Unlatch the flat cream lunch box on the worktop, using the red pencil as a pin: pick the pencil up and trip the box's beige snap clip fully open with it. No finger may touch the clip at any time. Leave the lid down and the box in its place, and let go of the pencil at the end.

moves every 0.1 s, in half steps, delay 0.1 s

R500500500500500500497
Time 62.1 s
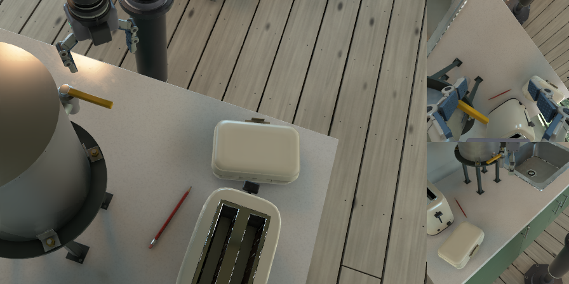C565 R458679376500600500589500546106

R511500501500496500500
R528498503500488500486
R554500497502470501500
R580504490501448503481
R586514478500434504500
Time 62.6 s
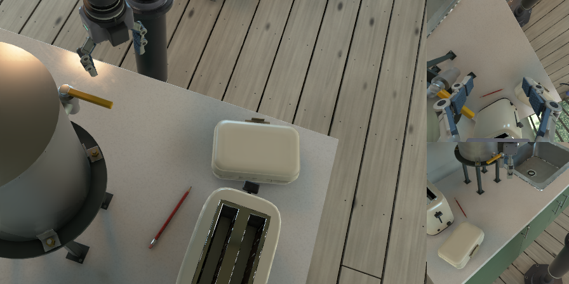C565 R470680375499600501576500566080

R575524465500426504482
R559532456501424503500
R549538449501422503485
R540544444498422504500
R533548441496422503488
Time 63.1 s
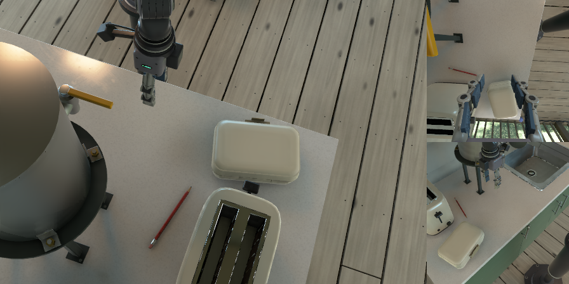C565 R485688364496600499520502598050

R528554438497422501500
R524558433499424502496
R519566429496424503500
R517576425496422503500
R514584422497426501500
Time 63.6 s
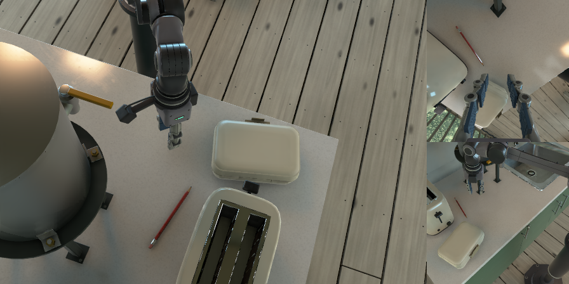C565 R492706344497600493442503582037

R510588421498434499500
R505594426498448499500
R504598432500468500500
R501596442500484500500
R501588455
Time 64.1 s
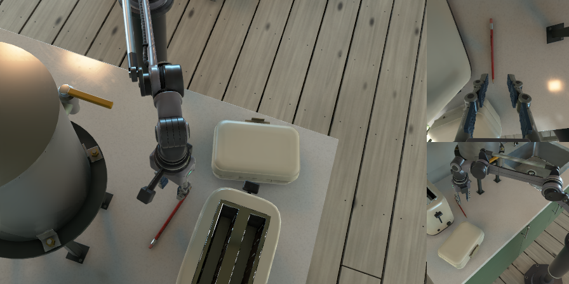C565 R494732324500600493414504552037

R501568469
R500544482
R499524493
hold
hold
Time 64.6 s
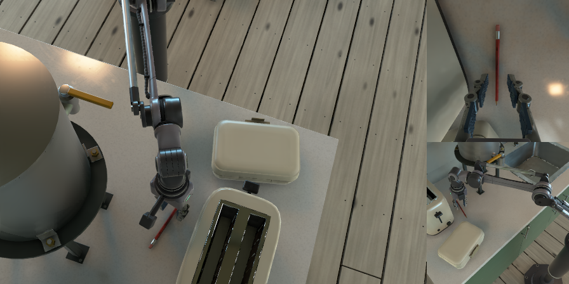C565 R494743319500600492414504551037

hold
R500500500
hold
R502504496
R503508495499498502488
R503508495
R502510496
R501510498
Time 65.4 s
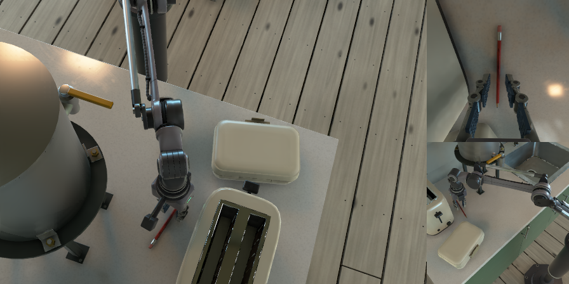C565 R494745318499600492414504551025

R502508501
R500506500
R500506500
R500506500
R500506500
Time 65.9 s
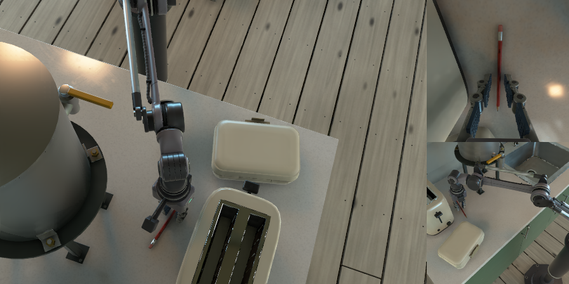C565 R495747318499600492414504551025

R500500500
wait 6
R500502500500500500476
hold
hold
hold
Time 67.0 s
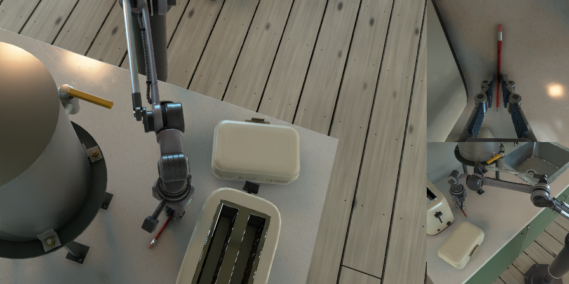C565 R494747318499600492414504551006

hold
hold
R497488510497500501500
R496472520494500503500
R498450538486498509500
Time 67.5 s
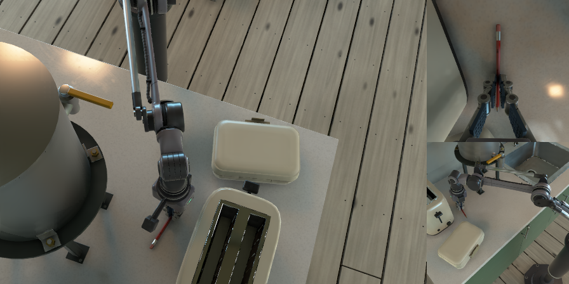C565 R494746319499600491414504551006

R501430555480496512500
R508424563473494517500
R515422566469492520500
R527424569461488523500
R538426570456484524500
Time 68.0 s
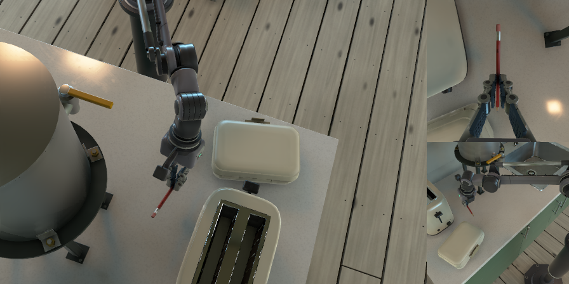C565 R496726336486593466411503545006

R553432571451480524500
R565438570450478521500
R577448565461476514500
R589460558476472508500
R600474546486472504500
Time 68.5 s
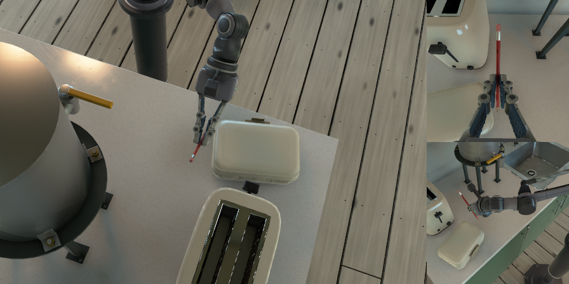C565 R513710354483568429403501524006

R606490535495474502500
R600508521500478500500
R589524506503486499500
R564528498503492499500
R537524494
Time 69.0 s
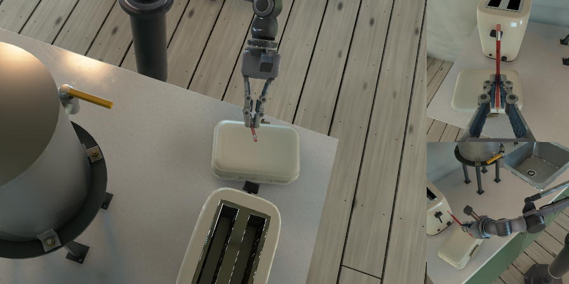C565 R538710361495565424400500506006

R517514498
hold
hold
hold
hold
R499510502500502500500
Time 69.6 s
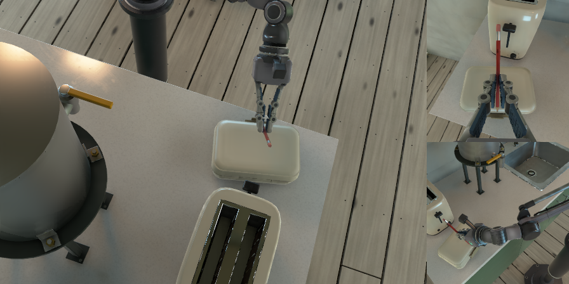C565 R543713360497565424400500504006

R499520506
R501522512500502500500
R500520513
R501518512
R502516510
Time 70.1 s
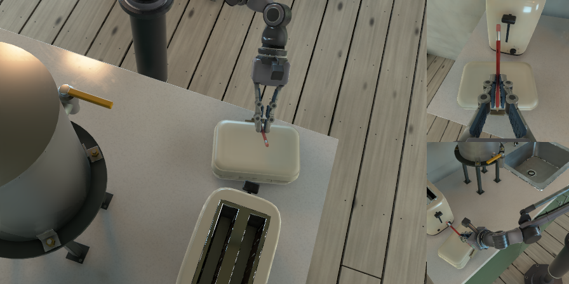C565 R543718363496565424400500506006

R502512510
R501510512
R501510512
R502508514496500500500
R501502523483500502500
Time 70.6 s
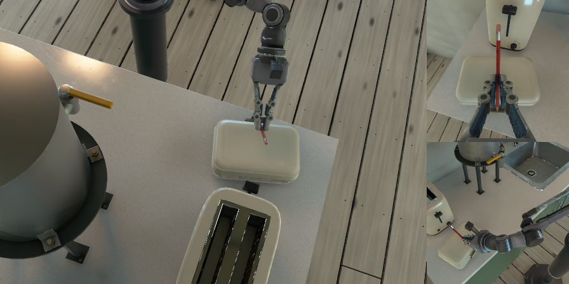C565 R543721366496565424400500506006

R502498535471500503500
R503500542467500503500
R503506542465500502500
R503512538468500501500
R503516533470500502500
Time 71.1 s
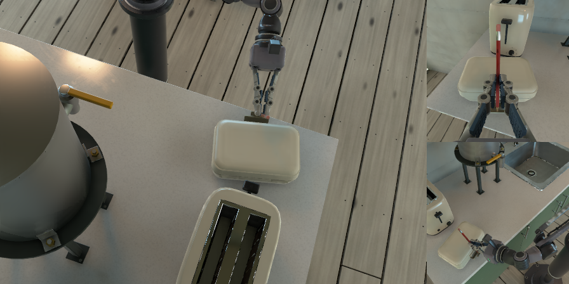C565 R543722376495540409400500506006

R501520528472502501500
R500520521477502501500
R502518514483500502500
R500516509488500501500
R500512504
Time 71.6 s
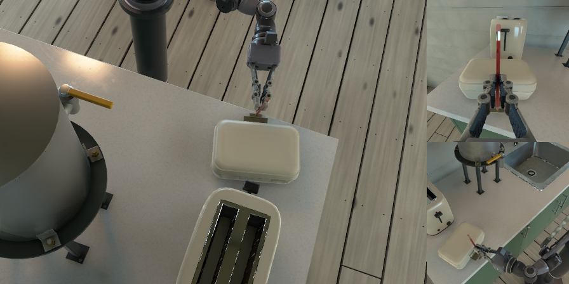C565 R544727382494519402400500506006

R501508503497500501500
hold
hold
hold
R496484500
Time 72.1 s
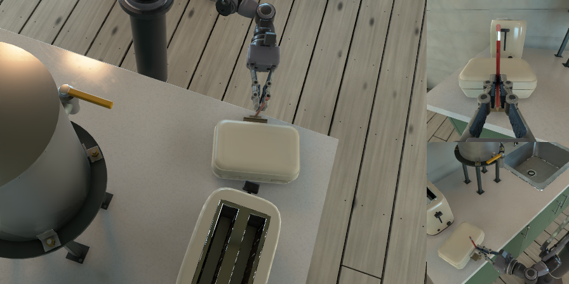C565 R544728382494517402400500506006

R489466499503500499500
R473452491516502499500
R456442481530504498500
R442448469541508495500
R434464458551512493500
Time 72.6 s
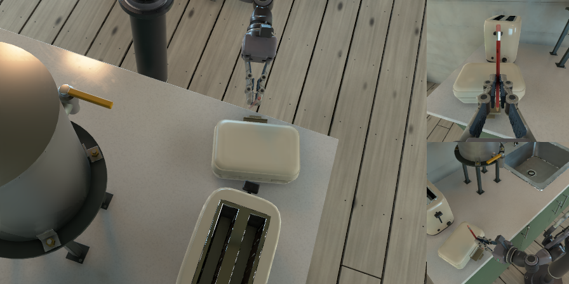C565 R536717379492534406400500509006

R429476449559516490500
R423488439566520487500
R422502430565522484500
R421514422562522481500
R425524420559522479500
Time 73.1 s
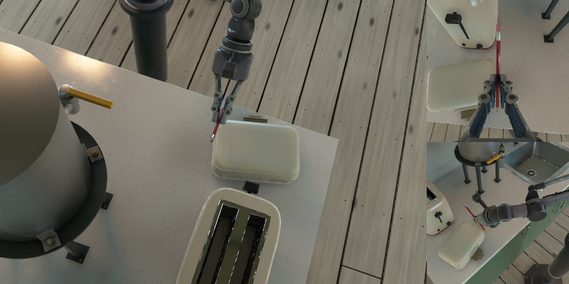C565 R516714363486581443404502527006

R432536419554520479500
R437546417547518479500
R444554417539518482500
R452560419528516485500
R463568420515514492500
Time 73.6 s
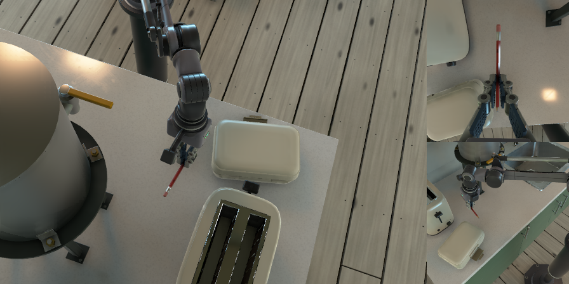C565 R499725340497599487411503545006

R474572425505510496500
R485568434500506500500
R493558444
R500548457
R502536470
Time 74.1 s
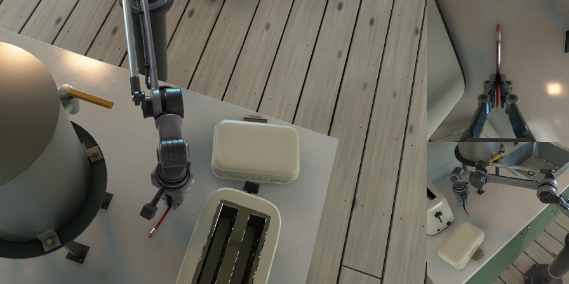C565 R494744321499600492414503551006

R503524481
R504514488
hold
R501502498
hold
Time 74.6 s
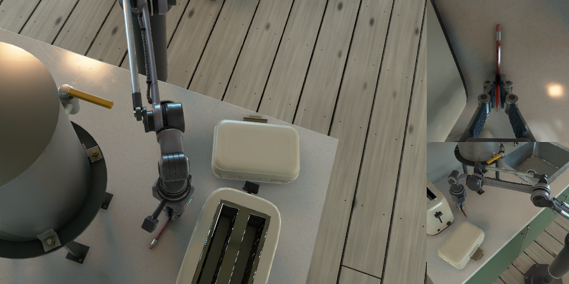C565 R494747318499600492414503551006

hold
R500502500501500498524
hold
R500500500
hold
R499494502500500500504
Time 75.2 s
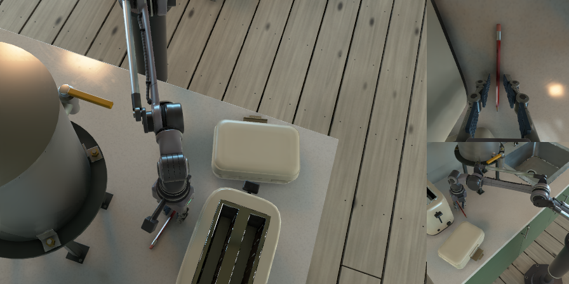C565 R494747318500600492414504551030

R497480505
R493460512500500500509
R489436530
R485424546500500500506
R485428551
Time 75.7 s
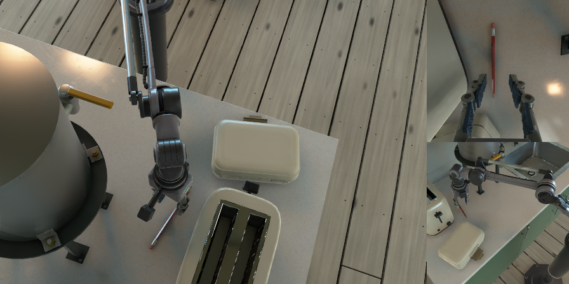C565 R492736323500600492414504551047

R485442546
R489460535
R494478520
R498492508
hold
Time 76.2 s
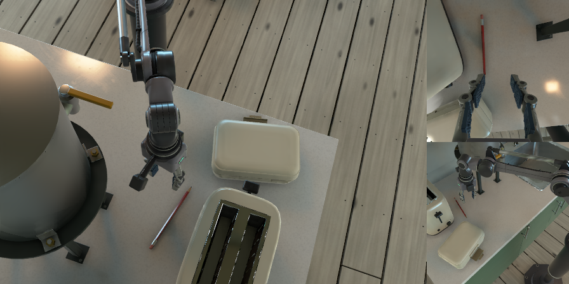C565 R489725333500600492414504551049

hold
hold
hold
hold
hold
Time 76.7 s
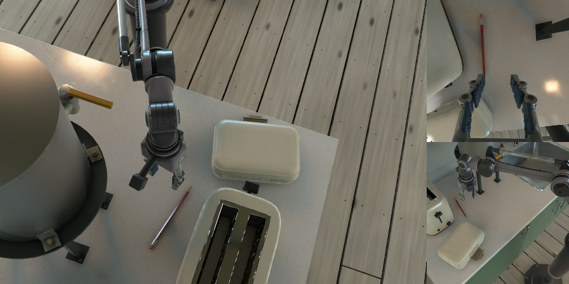C565 R489725333500600492414504551049

hold
hold
hold
hold
hold
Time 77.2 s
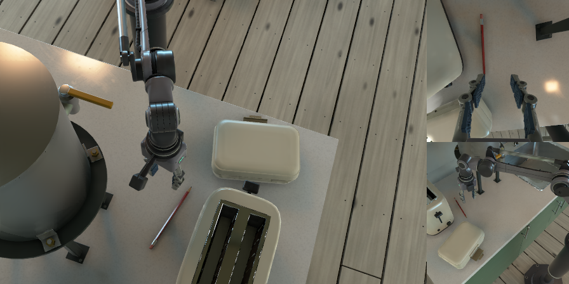C565 R489725333500600492414504551049

done
